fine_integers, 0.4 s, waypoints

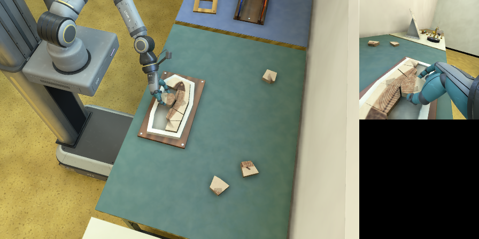R 450 -22 57, 55 -2 -84, -3 -100 0, 28, tips 13 12 104, 13 68 105, 5 38 52. Base. Camera 679 -626 1025, -13 47 -87, 96 27 0
45047,-2169,5735,29987,-364,8970,2832,1325,1236,10441,1339,6836,10545,532,3821,5234,0,0,0

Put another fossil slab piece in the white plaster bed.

45177,-2190,4820,29983,-366,8975,1286,1519,3240,10036,1489,4849,10220,536,3730,5324,-22,-3,0
